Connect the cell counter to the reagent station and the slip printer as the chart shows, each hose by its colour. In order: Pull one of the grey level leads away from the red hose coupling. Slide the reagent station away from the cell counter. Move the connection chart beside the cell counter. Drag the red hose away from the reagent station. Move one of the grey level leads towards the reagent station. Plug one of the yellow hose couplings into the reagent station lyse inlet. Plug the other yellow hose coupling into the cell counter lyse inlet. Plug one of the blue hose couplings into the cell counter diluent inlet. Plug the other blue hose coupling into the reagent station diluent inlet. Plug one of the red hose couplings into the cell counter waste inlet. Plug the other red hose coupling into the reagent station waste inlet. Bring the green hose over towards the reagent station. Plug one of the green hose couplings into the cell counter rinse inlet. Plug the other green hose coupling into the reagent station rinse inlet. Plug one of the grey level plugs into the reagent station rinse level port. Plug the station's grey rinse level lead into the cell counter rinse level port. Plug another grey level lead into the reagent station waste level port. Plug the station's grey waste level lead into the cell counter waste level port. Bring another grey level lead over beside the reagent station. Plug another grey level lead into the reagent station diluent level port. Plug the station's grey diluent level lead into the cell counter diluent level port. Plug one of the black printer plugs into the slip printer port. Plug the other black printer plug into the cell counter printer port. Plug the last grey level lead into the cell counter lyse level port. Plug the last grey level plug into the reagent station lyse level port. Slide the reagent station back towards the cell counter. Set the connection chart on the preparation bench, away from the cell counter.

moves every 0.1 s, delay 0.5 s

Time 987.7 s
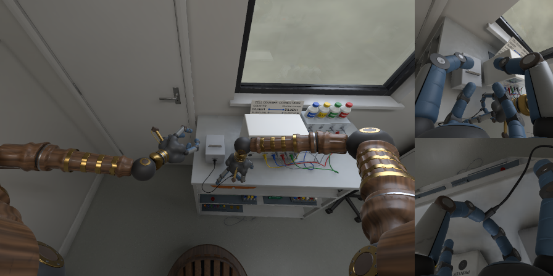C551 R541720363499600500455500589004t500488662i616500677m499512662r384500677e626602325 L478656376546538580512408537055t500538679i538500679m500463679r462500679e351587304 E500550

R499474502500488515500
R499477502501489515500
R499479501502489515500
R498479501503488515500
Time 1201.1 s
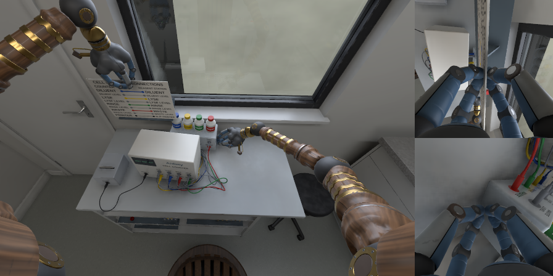C551 R527719422432570522446431549011t500489679i511503680m510520681r488500680e615631315 L415600404501596527430481569002t500512677i510500678m500490678r490501678e352564307 E500550

R548487478496500502500e522495481 L545495496t506477484
R548487476496500502500e521494481 L552495495500501500500t506477484
R548488474496499502500e519494481 L555494495499501500500t506477484
R547488474496499502500i498499499e517493482 L555494494498500500500t506477484
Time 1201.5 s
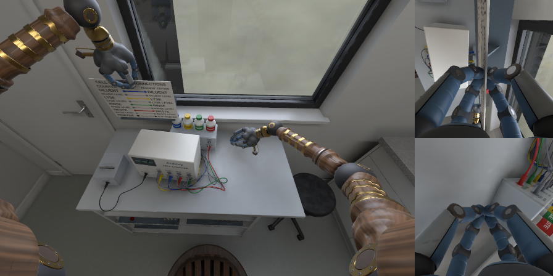C551 R548713417431569521447432551005t500489679i511501680m500514680r488500680e628628306 L421599404501596527430481569002t500512677i510500678m500490678r490501678e355563311 E500550

R546489473496500501500e517493482 L554495493498500500500t506477484
R546490472495500501500e515493482 L553496493498500499500t506477484
R545491471495500502500e513494483 L552496492498500499500t506477484
R544491470496500502500e513494483 L552497491498500500500t506477484e541493524
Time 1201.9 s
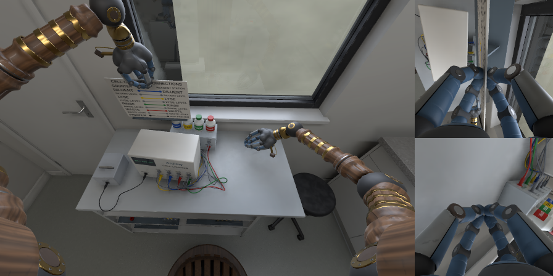C551 R570708407429569518449433555005t500488679i512501680m500513680r488500680e640625295 L441598403501596527431481570002t500512677i510500678m500490678r490501678e365560322 E500550

R543493467496500501500e513494482 L552498490498500500500t506477484e540480519
R541494465496499501500e511495482 L552498489498500499500t506477484e540478517
R539496464496499502500e509496482 L551498488498500499500t506477484e542488517
R537498462495500502500e509496481 L551500487498501499500t506477484e544496517
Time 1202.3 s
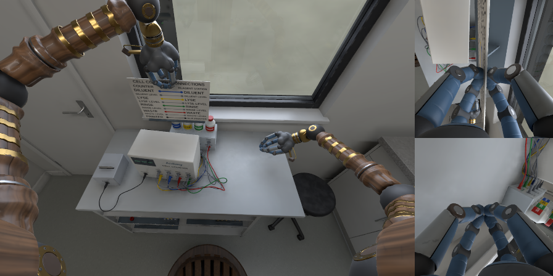C551 R589704396428568514451436559005t500488679i512501680m500513680r488500680e647622285 L464597401501598522431485570002t500512677i510500678m500490678r490501678e380557333 E500550

R534500460495500501500e508497480 L551501487498501499500t506477484e546499516
R532502458495500501500e507498479 L550501486498500500500t506477484e547500514
R529505456495500502500e505499479 L549503484498500500500t506477484e547501512
R528506454495500502500e504499479 L549505482499500499500t506477484e546503510
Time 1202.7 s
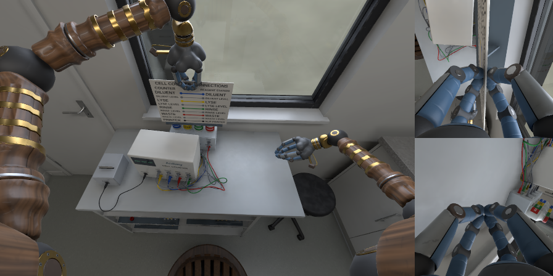C551 R608701382427567510452438562005t500488679i512501680m500513680r488500680e653620273 L488597397500598518430488571002t500512677i510500678m500490678r490501678e397549342 E500550

R526507454495499501500e504499480 L548507480499500499500t506477484e545505509
R524506458496499501500e503499484 L546510477498500499500t506477484e544506506
R518504467497500501500e501501489 L544513475498500499500t506477484e543508503
R511502479498500501500e500500497 L542515473498500499500t506477484e541510503
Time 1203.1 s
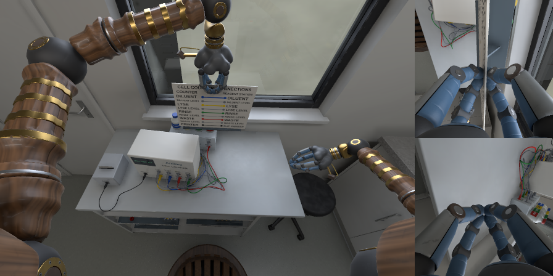C551 R623702364425566507454441567005t500488679i512501680m500513680r488500680e657619261 L511598392500599513431490571002t500512677i510500678m500490678r490501678e417549348 E500550

R504501490 L539518471498500499500t506477484e539512502
L536521469498501499500t506477484e535512500
L533525467498501500500t506477484e534515499
L530526466497500500500t506477484e531516498
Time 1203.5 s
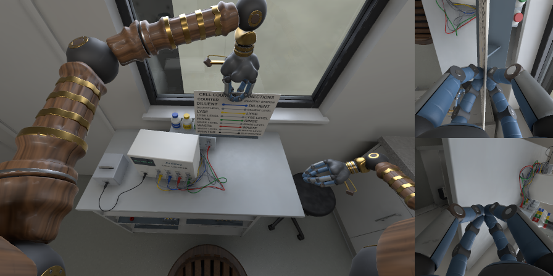C551 R635705346424564503456444570005t500488679i512501680m500513680r488500680e659619250 L532603383500600509431493572002t500512677i510500678m500490678r490501678e434551351 E500550

L528527466497500499500t506477484e530518498
L525530465498500499500t506477484i459515462e527521497
Re499500507 L522532466498500499500t506477484e525520496
L519536467497500500500t506477484e521523496
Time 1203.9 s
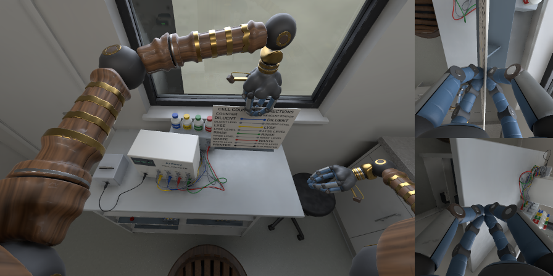C551 R637706342423564502456445571005t500488679i512501680m500513680r488500680e659619250 L550613371500600505431496572002t500512677i510500678m500490678r490501678e449557351 E500550

L515537469497500499500t506477484e518522496
L509542470498500499500t506477484e514528496
L505540473t506477484e510526496
L502538476t506477484e508532495
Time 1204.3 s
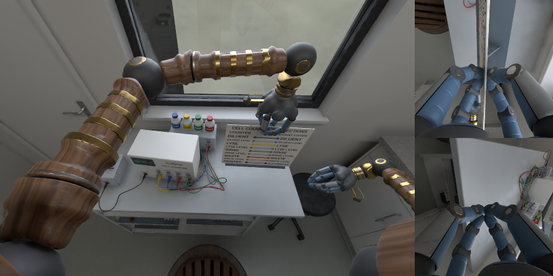C551 R637705342423564502456445571005t500488679i512501680m500513680r488500680e659618250 L563625356500600501431499572002t500512677i510500678m500490678r490501678e459564350 E500550

L500529481t506477484e507528495
L500522485500500500500t506477484e506517496
L500516488t506477484e506510497
L499512491t506477484e506510497
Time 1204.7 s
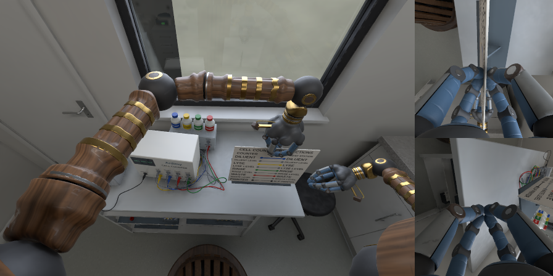C551 R637706342423564502456445571005t500488679i512501680m500513680r488500680e658619250 L569645343500600497431502572002t500512677i510500678m500490678r490501678e464576349 E500550

L499504495t506477484e504505498
Lt506477484e503500499
Lt506477484
Lt506477484
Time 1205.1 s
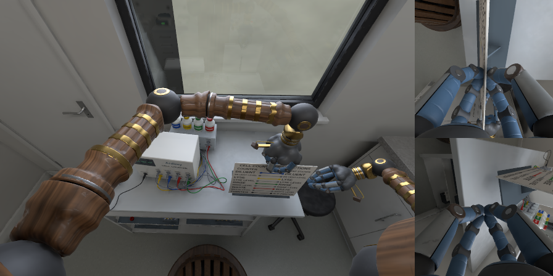C551 R637706342423564502456445571005t500488679i512501680m500513680r488500680e659619250 L570658336500600497431502572002t500512677i510500678m500490678r490501678e466585347 E500550

L499498499t506477484m490543459
L499498499t506477484
L499498499t506477484
L499498500500500500500t506477484
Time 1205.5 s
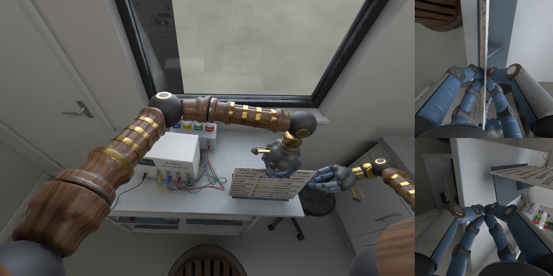C551 R637706342423564502456445571005t500488679i512501680m500513680r488500680e658619250 L570661335500600497431502572002t500512677i510500678m500490678r490501678e466587347 E500550

Lt506477484
Lt506477484
Lt506477484
Lt506477484
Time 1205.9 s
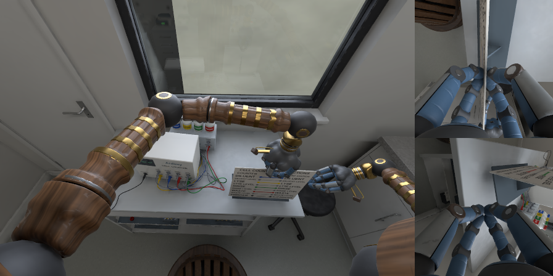C551 R637706342423564502456445571005t500488679i512501680m500513680r488500680e658619250 L570661335500600497431502572002t500512677i510500678m500490678r490501678e466587347 E500550

L498501499t506477484i459514462
L498505501499500499500t506477484
L498508502t506477484
L499509503t506477484
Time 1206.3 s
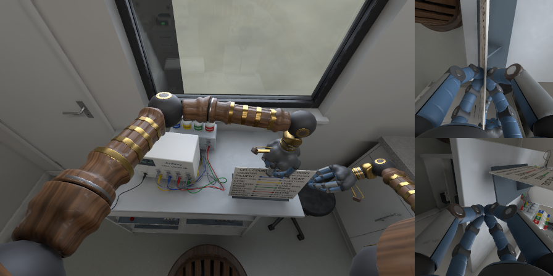C551 R637706342423564502456445571005t500488679i512501680m500513680r488500680e659619250 L570661335500600497431502572002t500512677i510500678m500490678r490501678e466587347 E500550

L499508502500499499500t506477484
L499508502t506477484e500504499
L498507503499500499500t506477484e502504499
L498506504498500499500t506477484e501504499
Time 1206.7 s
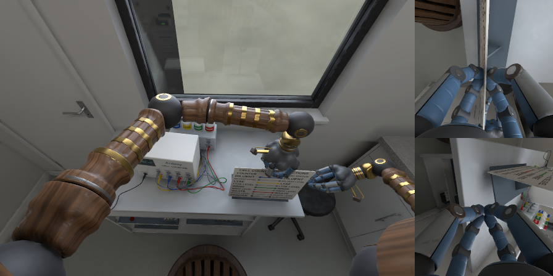C551 R637706342423564502456445571005t500488679i512501680m500513680r488500680e659619250 L570664336500600496431503572002t500512677i510500678m500490678r490501678e465589347 E500550

L499504507497500499500t506477484
L499502510496500500500t506477484
L499501512494500500500t506477484
L499501514493500500500t506477484
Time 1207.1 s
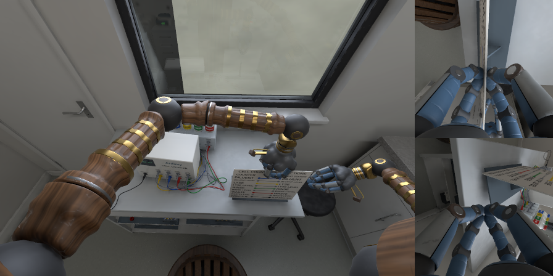C551 R637706342423564502456445571005t500488679i512501680m500513680r488500680e659619250 L570668338501600495430505572002t500512677i510500678m500490678r490501678e464591346 E500550

L499501514493500500500t506477484
L499501514494500500500t506477484
L499504513494500500500t506477483r535481471
L499506513494500500500t506476484m489541461
